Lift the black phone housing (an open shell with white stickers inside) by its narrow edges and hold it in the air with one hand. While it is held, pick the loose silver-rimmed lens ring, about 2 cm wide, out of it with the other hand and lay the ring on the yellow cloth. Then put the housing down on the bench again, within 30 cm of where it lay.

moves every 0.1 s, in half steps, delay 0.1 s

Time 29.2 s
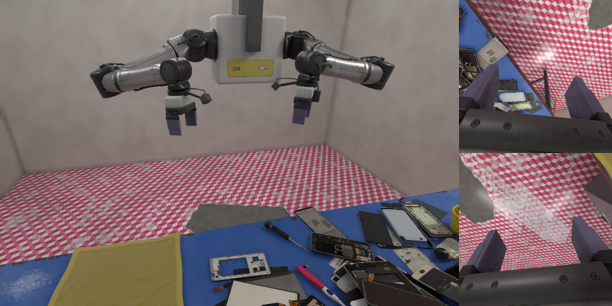C525 R462573451508600496466499406094e390541494 L560568466495600498541503591094e635534503

hold
B500497501
B500489503
B500478506
B501467509
B501457512
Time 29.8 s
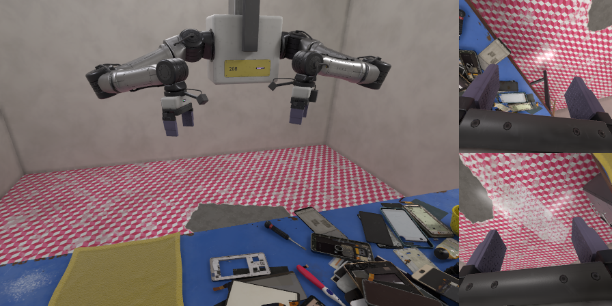C525 R459573449508600496467499406094e386541491 L556568465495600498540503592094e631534503

B500449514
B499442516
B499436518
B498433519
B497431520
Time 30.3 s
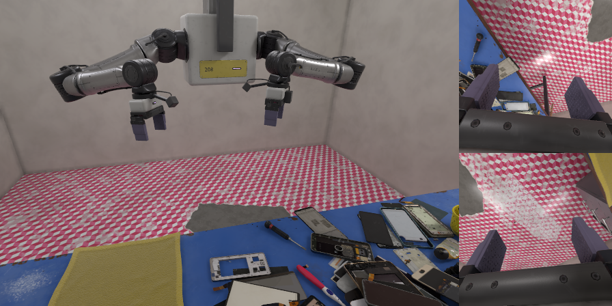C525 R437573439508600497472499404094e364541478 L533568460495600498535503594094e608534502

B496431519
B495433519
B494438518
B494444516
B495451514
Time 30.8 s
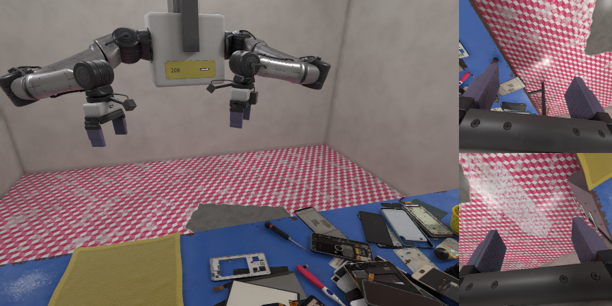C525 R411573427508600497479499402094e335541460 L506568455495600498528504596094e577534502

B495459512
B495468509
B497478506
B499490503
hold
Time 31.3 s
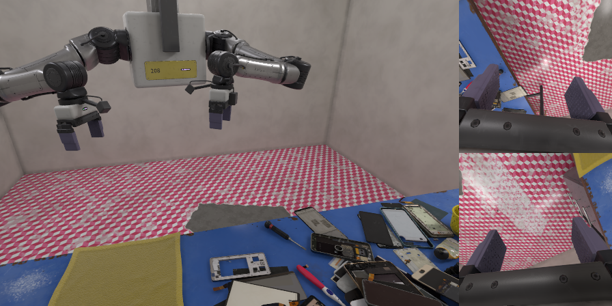C525 R397573421508600498482499402094e320541451 L491568452496600498525503597094e559534502

hold
hold
hold
hold
hold
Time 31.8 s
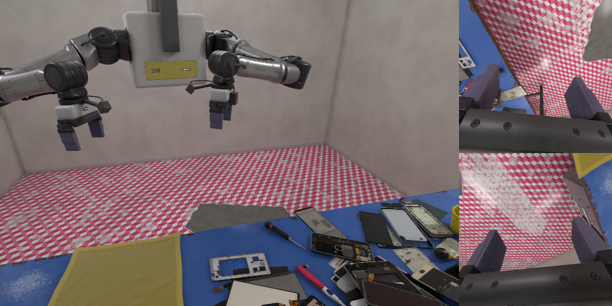C525 R398573421508600497482499402094e319541450 L492568452496600498525503597094e559534502

hold
hold
R504496499500500498460 L504498489487498502500
R511490498499500496460 L511496474473498501500
R519484496499502494460 L521492457457498500500
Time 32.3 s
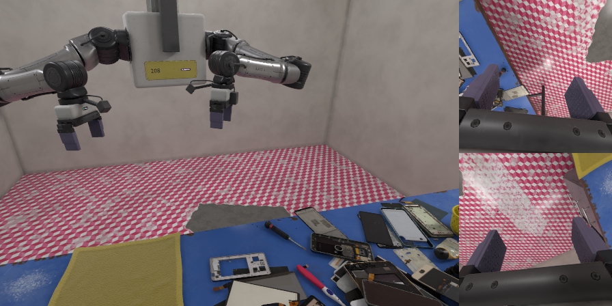C525 R399572421509600498482499402094e319541450 L493567451495600492524509597094e560534502

R524480495499502494500 L525488446443500499500
R526478493498502491500 L528482440435504497500
R526478495498500491500 L528478440434508493500
R526478495498500491460 L528476442435512489500
R527476495500502492466 L530474445438516483500e519512537
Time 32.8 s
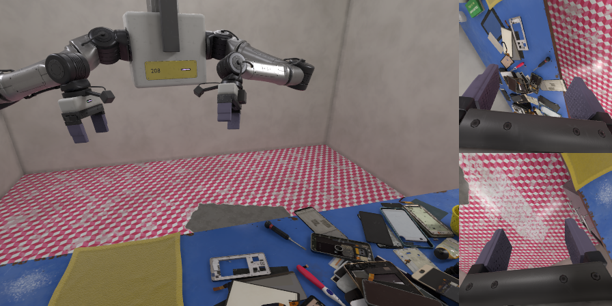C525 R405567420516599496481499402072e323542448 L500563436497582443528555578094e565536511

R527476495500502490500 L529474449441518480500e518510534
R526476493498502489500 L528472453442520476500e514516533
R526476493498502491500 L525472456442522472500e512520533
R526478495498502491500 L524472460445524468500e510516531
R526478495498500491500 L522472462450526465500
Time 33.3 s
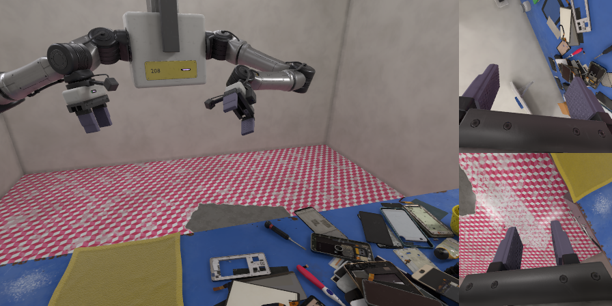C525 R412560418524597494479499402043e327543444 L507556424496543410553578534094e569540519

R526478493498500491500 L521474466452528464500
R526476493500502492500 L519474469457528461500
R526476495500502492500 L516478473460528457500
R526476495498500491500 L515478475462528454500
R526478495498500491500 L515484476465528452500e501504506
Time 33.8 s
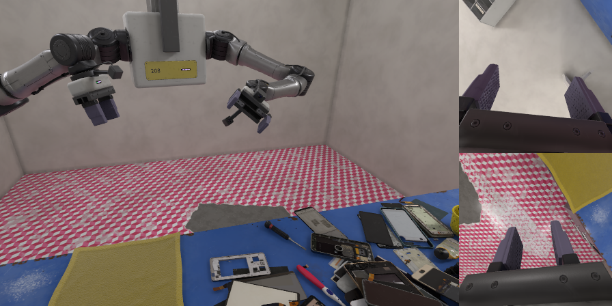C525 R419554417531595493478499402043e332544441 L511550415480508402581558488094e570544525

R526478495498502491500 L513484478469528451500
R526476493498502491500 L513488478471528449500
R528476493498502491500 L513490478476528448500
R526478495498502489500 L512496480481528445500
R526476495498500489500 L514496480483526443500
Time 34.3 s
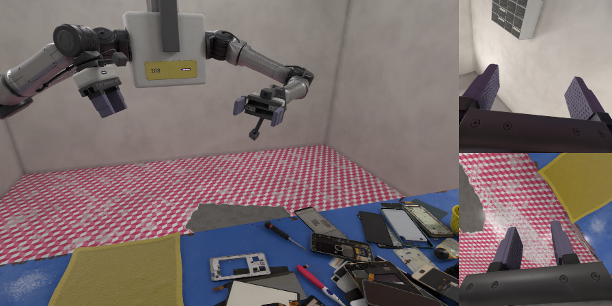C525 R426548415538592490477499403043e338544438 L515547409456498410589510456094e570545525

R526476493500500492500 L516500481483526442500
R526476493500502492500 L518502481487524442500
R526478495498502491500 L520504482492524441500
R526476495498502491500 L522506482494522440500
R526476495498500491500 L524508480496520438500
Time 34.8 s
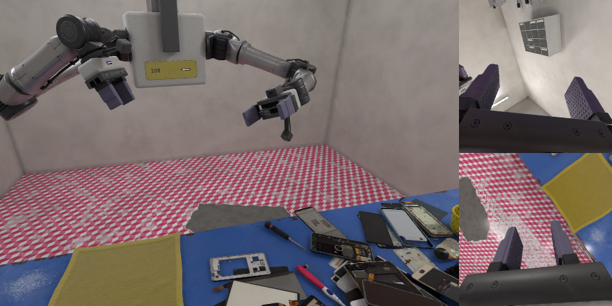C525 R432542414546588488476500403043e343544435 L520547404440517422568459439094e570538520

R526476493498500491500 L526510481501518437500e497440467
R526476493498502491500 L528510481502516437500
R526476495498502491500 L533510480505514436500
R526476495498502491500 L537510481507512436500
R526476493498502491500 L540508482511510437500
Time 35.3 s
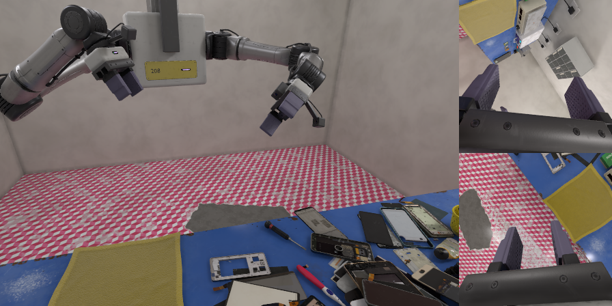C525 R439536412552584486475500403043e349543432 L527550399448551431525432431094e569522511

R526476495498502491500 L540508482513506437500
R526478495498500491500 L542506482515504436500
R526478495498500491500 L544504484515502436500
R526476493498502489500 L548502483517500436500
R526476493498502489500 L550500484519498438500
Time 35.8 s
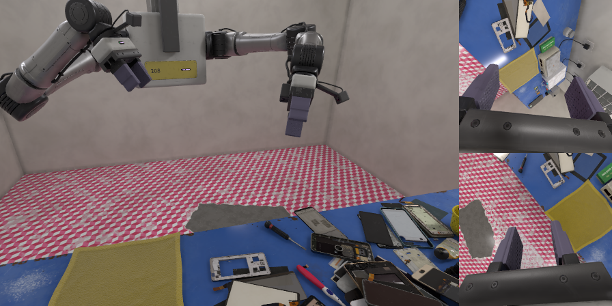C525 R446530410558580484474500403043e355543429 L539551395483579441482439423094e562506502

R526476495498500491500 L550496486521494439500
R526476495498502491500 L551492488521490439500
R526476495498502491500 L551490488522488439500
R526476495498502491500 L551488490524484440500
R524476495498500491500 L549484491524482442500
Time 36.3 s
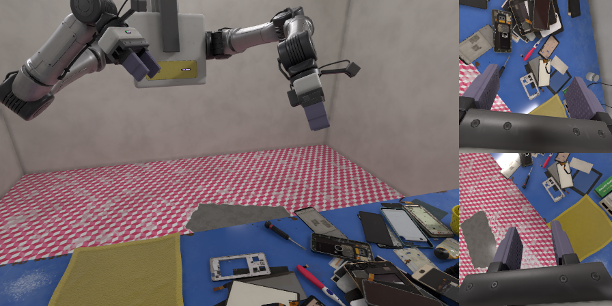C525 R453523409564574482472500404043e361541427 L553550391534584458463472412094e549495491

R524478495498500491500 L547482491521480445500
R519482496497502493500 L536484493517482455500
R515486497 L521490496512486470500e459524471
R508494500498500498500 L510498500507492485500
hold
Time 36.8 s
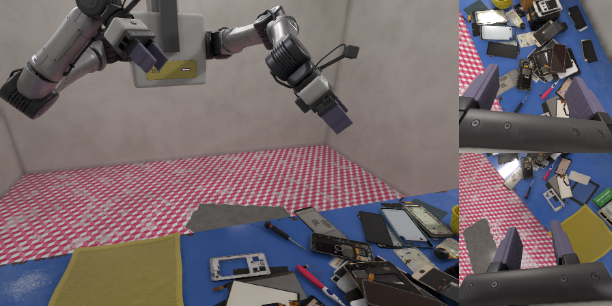C525 R458518408568570480472500404043e365540426 L562545389569569478471499404094e534497480

L500502500500500498500
hold
hold
R500504500 L500506500
R500512500e502514500 L500514502e502512500
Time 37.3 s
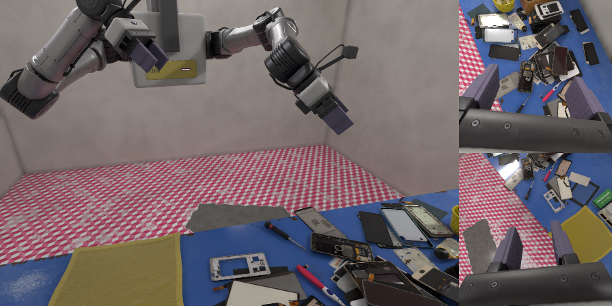C525 R458518408569570480472500404043e366540426 L562545389571568479471500404094e533498479

R500522500e504526499 L500522502e502524500
R500530500e502534498 L500530500e500532500
R500536500e500538500 L500538500e500538500
R500544500e498542502 L500546500e500542500
R500554500e495550503 L500554500e500548500
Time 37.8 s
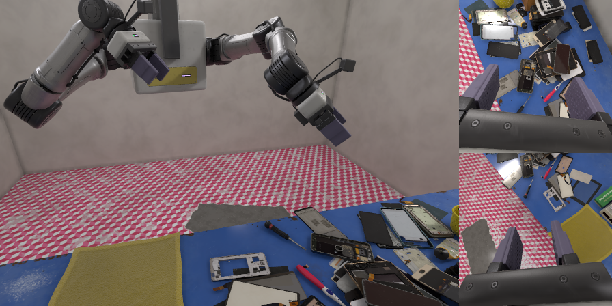C525 R458526408569570480472500404043e366547426 L562553389571568479471500404094e533504479

R500550500e498546502 L500548500e500546500
R500546500e498544500 L500544500e500544500
R500540500e500542500 L500540500e500542500
R500540500e500542500 L500542500e500542500
R500540500e502540500 L500540500e500540500
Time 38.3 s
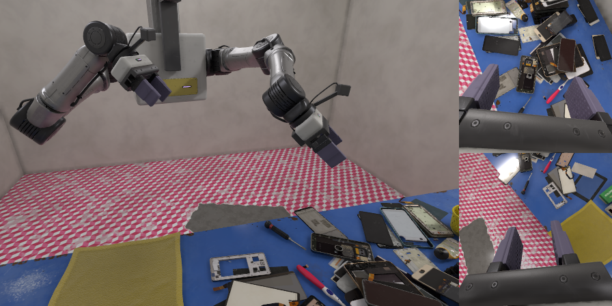C525 R458539408569570480472500404043e365559426 L562565389571568479471500404094e533516479

R500540500e500540500 L500540500e500540500
R500540500e500540500 L500540500e500540500
R500540500e500540500 L500542500e500542500
R500540500e500540500 L500540500e500540500
R500538500e500540500 L500538500e500538500
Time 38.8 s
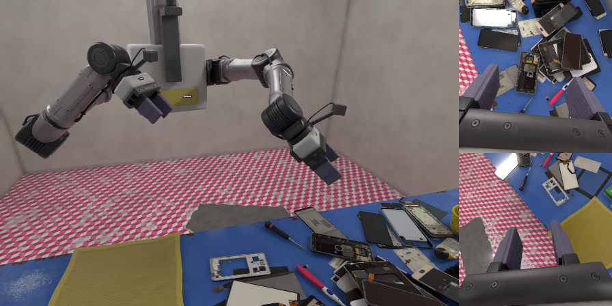C525 R458549408569570480472500404043e365570426 L562576389571568479471500404094e533527479

R500538500e500538500 L500538500e500538500
R500538500e500538500 L500538500e500538500
R500540500e500538500 L500540500e500540500
R500540500e500540500 L500538500e500540500
R500538500e500540498 L500538500e500538500
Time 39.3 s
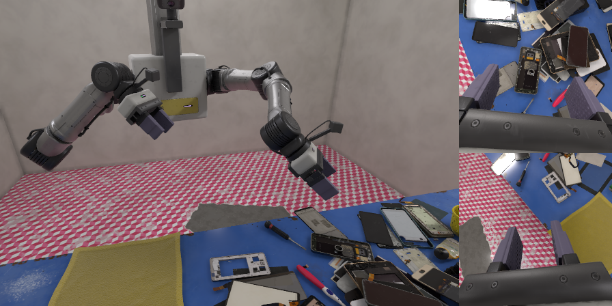C525 R458560408569570480472500404043e365580426 L562587389571568479471500404094e533538479

R500540500e500542498 L500540500e500542500
R500544500e500544500 L500546500e500546500
R500546500e500544500 L500546500e500546500
R500544500e500544500 L500544500e500544500
R500544500e500544500 L500544500e500544500
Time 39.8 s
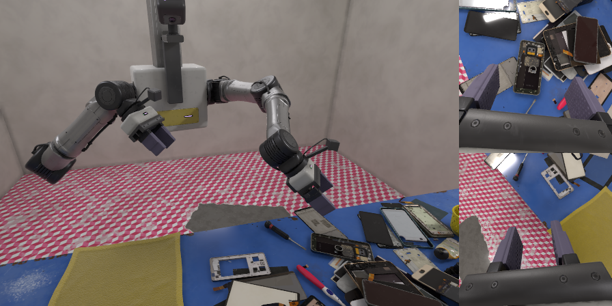C525 R458571408569570480472500404043e365591426 L562598389571568479471500404094e533549479

R500542500e500544500 L500542500e500542500
R500544500e500544500 L500544500e500544500
R500544500e500544500 L500542500e500544500
R500542500e502542498 L500542500e500542500
R500534500e502538498 L500534500e500538502
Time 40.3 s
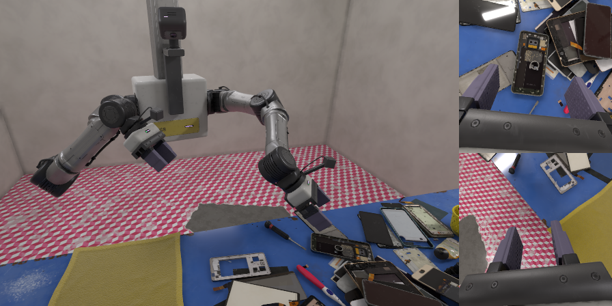C525 R458583408569570480472500404043e365603426 L562610389571568479471500404094e533560479

R500526500e505530497 L500526500e500532502
R500518500e502520498 L500518500e500520500
Le500508500
hold
hold
L504510501
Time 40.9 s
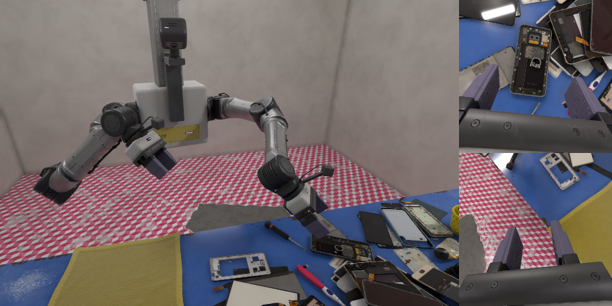C525 R458587408569570480472500404043e366610426 L562614389571568479471500404094e533567479

L508522500
L514540501
L516554499
L514560501
L506558499
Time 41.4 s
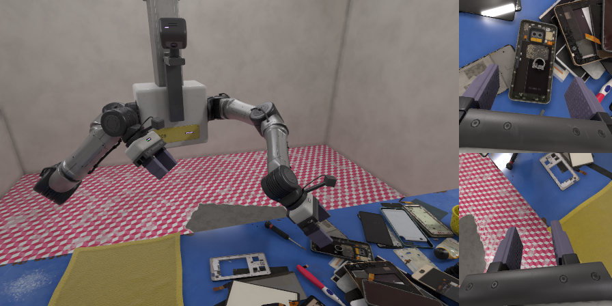C525 R458588408569570480472500404043e366610426 L565623389571568479471500404094e533572479

L500542500
L498526500
L500512500
hold
hold
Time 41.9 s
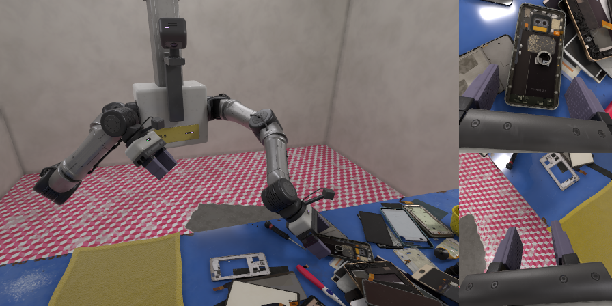C525 R458588408569570480472500404043e366610426 L566632389571568479471500404094e533578478

L500500500500500502493
hold
hold
hold
L500500500500500500493
hold
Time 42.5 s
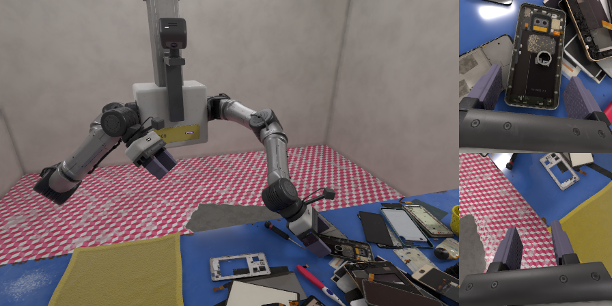C525 R458588408569570480472500404043e366610426 L566632389570568479471500404087e533578478

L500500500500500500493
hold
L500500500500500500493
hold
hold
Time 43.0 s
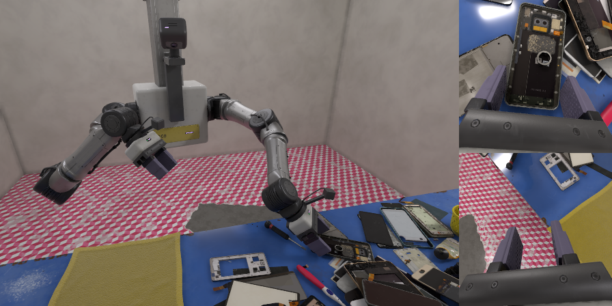C525 R458588408569570480472500404043e366610426 L566632389570568479471500404076e533578478

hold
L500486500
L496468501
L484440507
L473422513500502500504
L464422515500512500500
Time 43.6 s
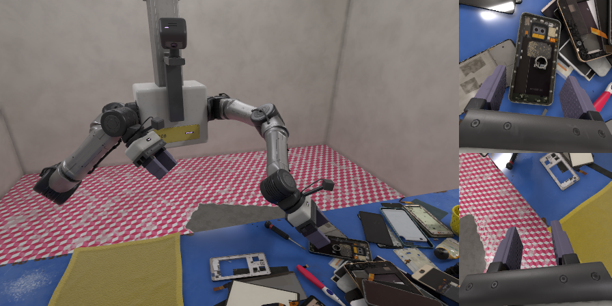C525 R458588408569570480472500404043e366610426 L563623390570568478471500404076e534573479

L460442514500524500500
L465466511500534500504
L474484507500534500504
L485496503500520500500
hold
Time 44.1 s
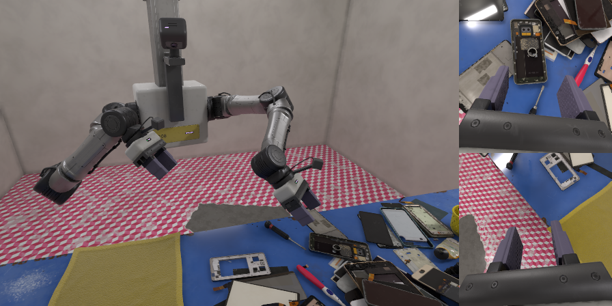C525 R458588408569570480472500404043e366610426 L555612393563568463449500414066e542559487

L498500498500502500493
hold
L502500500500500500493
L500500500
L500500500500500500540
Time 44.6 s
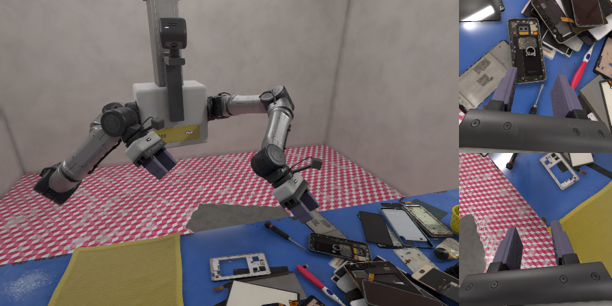C525 R458588408569570480472500404043e366610426 L555612393563568462448500414050e543559488

L498500500500500500540
L500500500500500500540
L500500500500500500540
L500500500500500500535
hold
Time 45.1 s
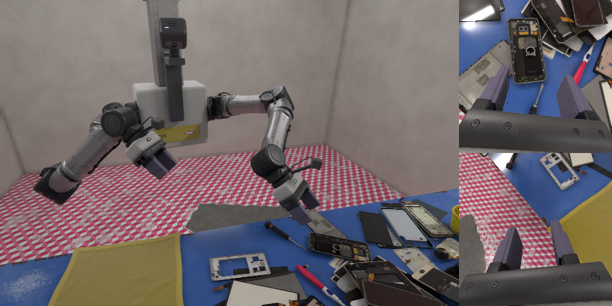C525 R458588408569570480472500404043e366610426 L555612393563568462448500414073e543559488

hold
hold
hold
hold
L506504499500496500500
L513510496500490500500
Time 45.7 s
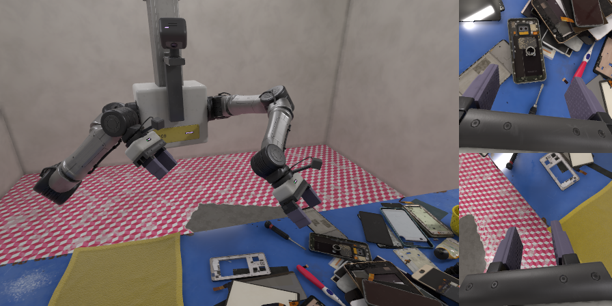C525 R458588408569570480472500404043e366610426 L555612393563568462448500414094e543559488

L526518491500482500500
L535526487500474500500
L537538487500472500500
L533552488500474500500
L522560492500484500500
